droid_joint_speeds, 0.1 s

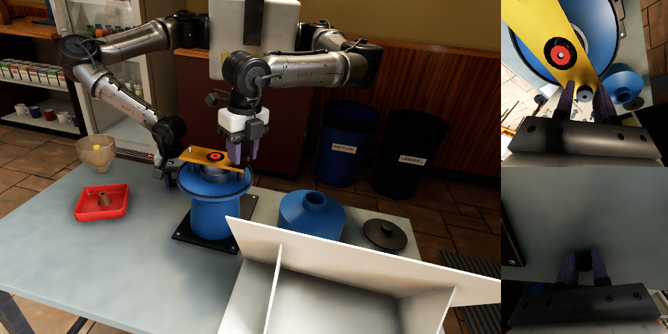R joints 81 44 -114 112 72 -65 -113, 437 -205 16, 0 0 -100, 9 -100 0, 24. L joints 91 10 -89 70 90 -92 97, 606 5 232, 0 0 -100, -61 80 0, 32. Torso joints 252. Camera 1156 25 552, -84 0 -54, -4 100 6

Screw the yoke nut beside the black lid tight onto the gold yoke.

[-0.06, -0.03, -0.02, -0.06, -0.05, 0.05, 0.00, 0.86, -0.06, 0.03, -0.01, 0.05, -0.06, 0.07, 2.08, 0.66, 0.035]
